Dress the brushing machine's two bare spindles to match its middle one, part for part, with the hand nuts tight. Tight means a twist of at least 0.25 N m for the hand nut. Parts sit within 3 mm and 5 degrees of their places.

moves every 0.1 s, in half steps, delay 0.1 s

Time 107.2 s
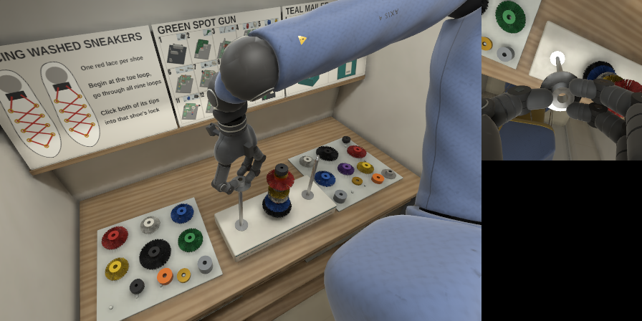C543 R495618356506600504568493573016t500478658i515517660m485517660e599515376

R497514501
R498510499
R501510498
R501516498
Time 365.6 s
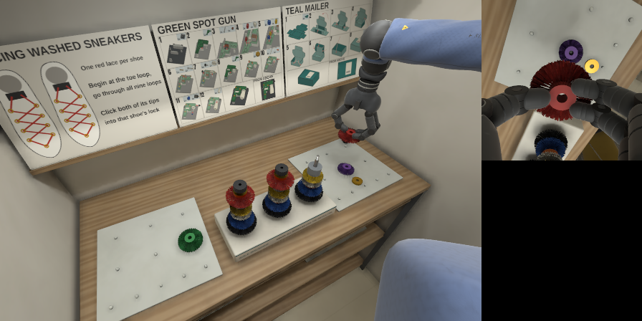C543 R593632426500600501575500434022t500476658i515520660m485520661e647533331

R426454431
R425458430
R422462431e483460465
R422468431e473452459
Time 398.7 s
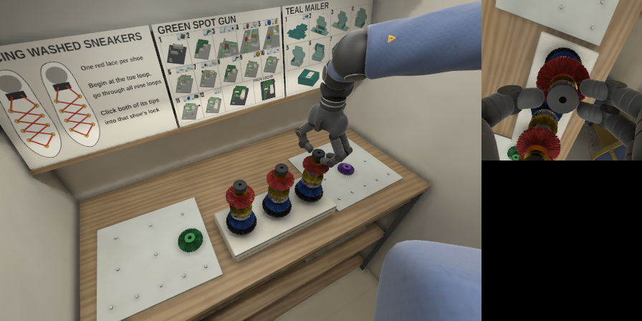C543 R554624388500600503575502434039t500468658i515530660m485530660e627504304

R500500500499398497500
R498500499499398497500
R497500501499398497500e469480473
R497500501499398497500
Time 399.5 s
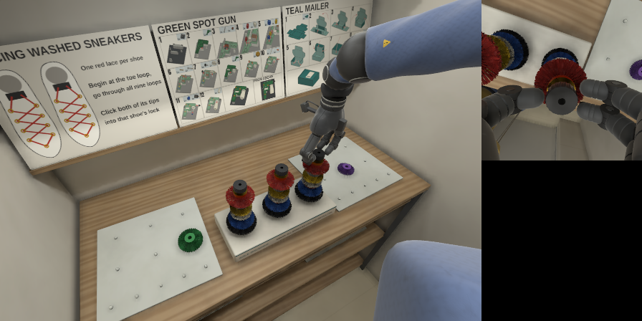C543 R554624388500600503568498573039t500468658i515530660m485530660e612495293

R497502501501470498500
R500502500
hold
Rt500502500i500499500m500499500
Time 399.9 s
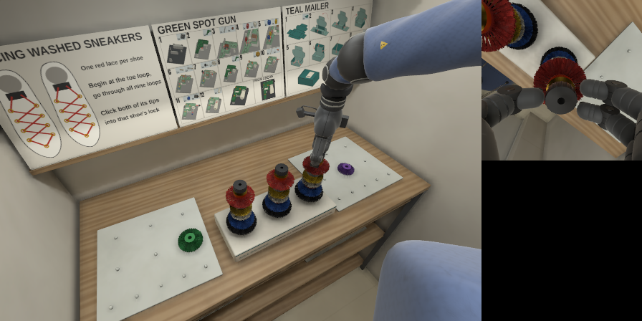C543 R554624388500600503540497591039t500468658i515530660m485530660e608493291

R498502499497500501500t500506500i500495500m500495500
R498502499493500501500e519508515
R498502499i500495500m500495500
Rt500498500i500495500m500495500
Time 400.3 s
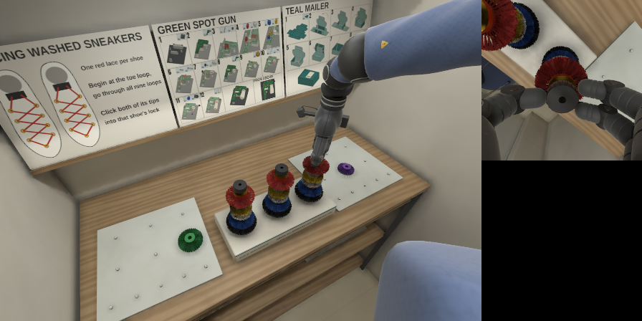C543 R554624388500600501540499591032t500472659i515527660m485526660e609494292

Ri500495500m500495500
Rt500499500i500499500m500499500
Rt500505498i500498498m500498498
Rt500509496i500496497m500496497
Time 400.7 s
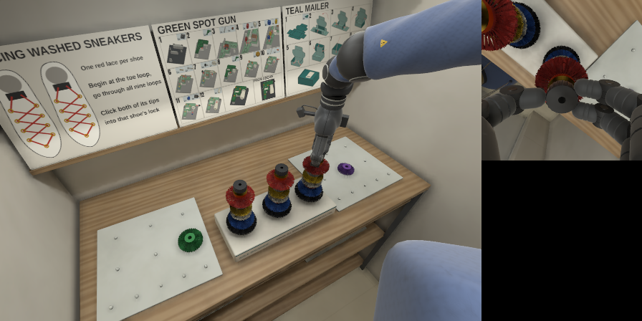C543 R554624388500600500541500591031t500470659i515523660m485524660e610494293

R498502499500508500500t500510496i500494497m500493497e520508509
R497502501500518500500e541516521
R497502501500544500500t500509497i500492497m500492497e576536545
R497502501500576500500e594552562
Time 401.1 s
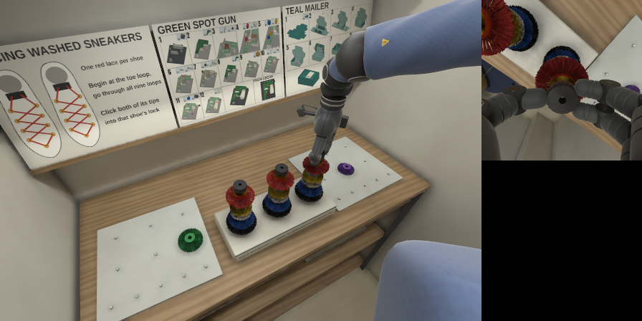C543 R554624388500600501550499587028t500473658i515524660m485524660e614496295

R497502501497596501500m500491497
R497504501498600499500
R498504499498600499500
R498504499500600500500
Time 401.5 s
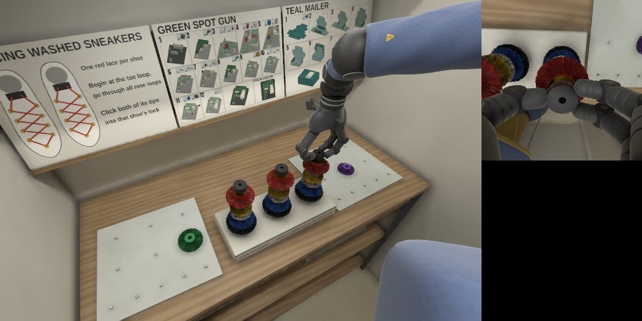C543 R554624388500600500594500534028t500473658i515523660m485523660e628505306

R498504499500600500500
R497504498500600500500e525522521
R497504498500598500500
R497504498500598500500
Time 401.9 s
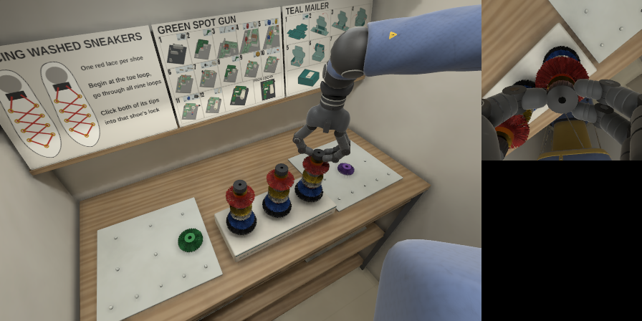C543 R554624388500600500592500460028t500473658i515523660m485523660e634510311

R497504498500600500500e523526520
R497504498500600500500
R497504498500600500500
R497504498500598500500e520522521
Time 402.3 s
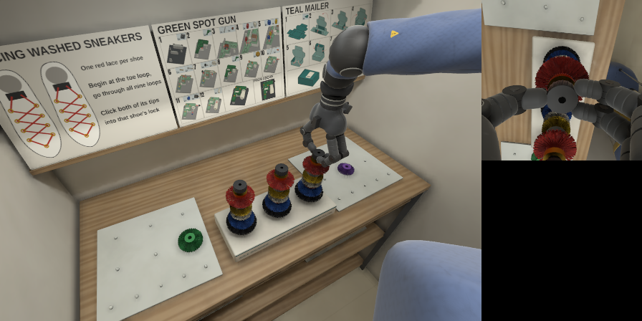C543 R554624388500600500540500409028t500473658i515523660m485523660e638515316

R497504498498598499500
R497504498500600500500e515522518
R497504498501600498500
R495504497501600498500
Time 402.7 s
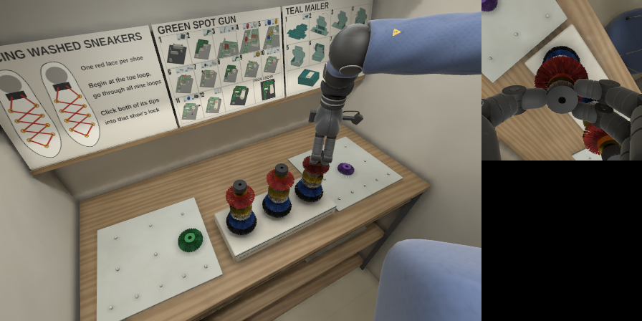C543 R554624388499600500467500406028t500473658i515523660m485523660e642520321

R495504497500598500500e515522518
R497506498500598500500
R497504498499600497500e510520515
R497504498499598497500
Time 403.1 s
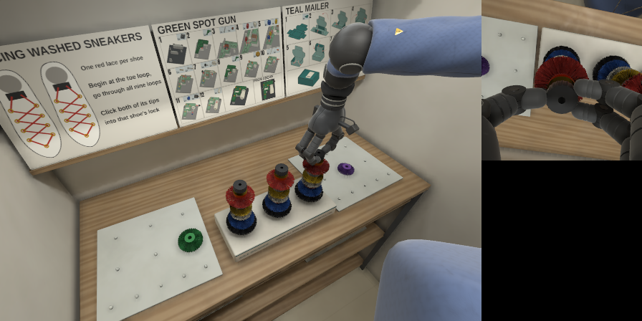C543 R554624388499600500412499453028t500473658i515523660m485523660e645525325

R495506497501596498500e510518515
R495506497500594500500
R495506497498590499500e509516512
R497506498498586499500e498496496
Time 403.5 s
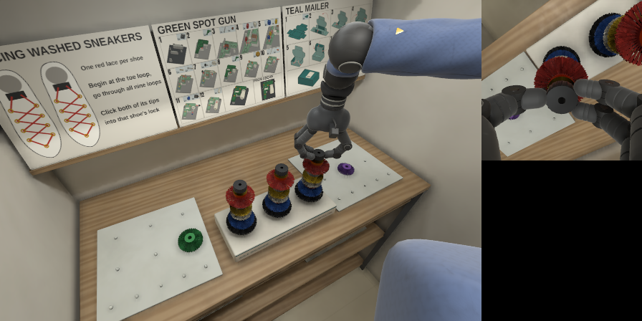C543 R554624388499600500403499523028t500473658i515523659m485523660e647529328

R497504498499586497500e493486489
R497504498501588498500
R496506500501590498500e507514508
R496506500500592500500
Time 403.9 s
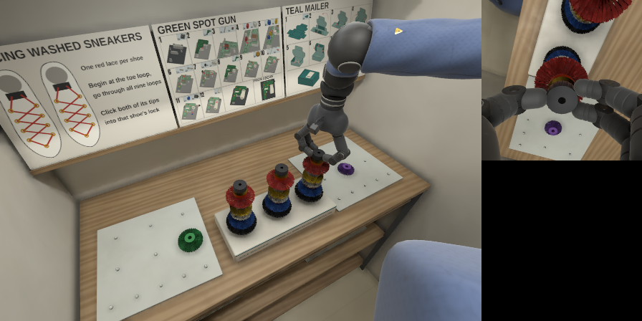C543 R554624388499600500437499578028t500473658i515523660m485523660e646529328

R495504497498572499500
R497504498498536499500
hold
hold
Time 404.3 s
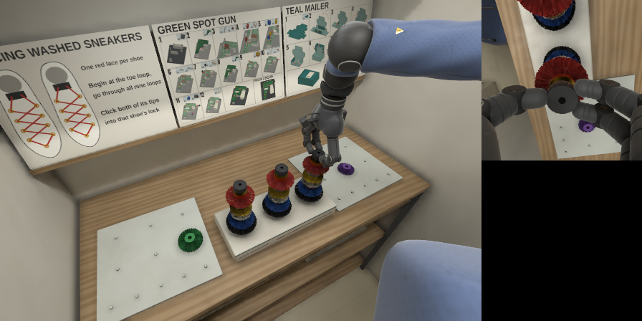C543 R554624388500600500475500597028t500473658i515523660m485523660e647532330

Rt500507497i500494498m500494497e496486491
R496502500500496500500t500502499i500498499m500498499e492476482
R496502500500486500500t500499500i500501500m500501500e491474479
R496502500500472500500t500498500i500502500m500502500e496490491
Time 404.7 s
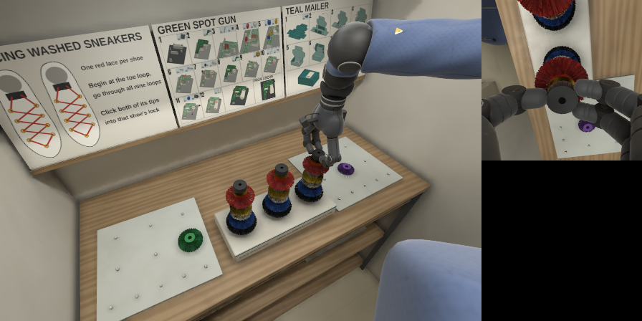C543 R554624388500600500473500596028t500472658i515523660m485524660e646530328

R496502500500442500500t500497500i500504500m500504500
R498502499500416500500t500496500i500505500m500504500
R498500499500404500500t500496500m500504500e494482483
R498500499500400500500i500503500m500503500
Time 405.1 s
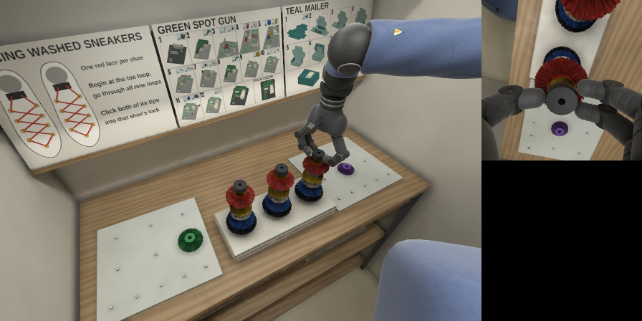C543 R554624388500600500431500573036t500469658i515527660m485527660e645527326

R497500501500400500500t500500501e492478482
R497502501500402500500t500501500
R497500498500402500500e490478481
R498502499500402500500t500501500
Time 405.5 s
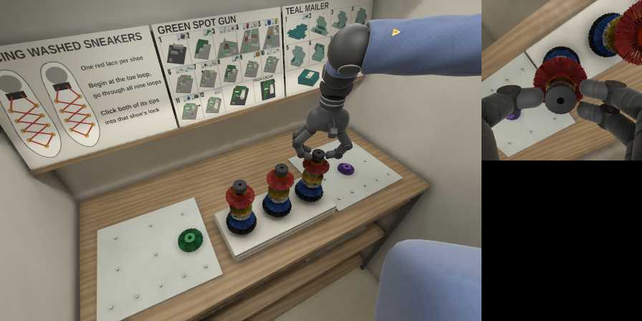C543 R554624388500600500400500506039t500468659i515529660m485530660e643523323

R498500499500402500500e490478476
R500500500500402500500
R497500501500402500500e488476477
R497500501500402500500
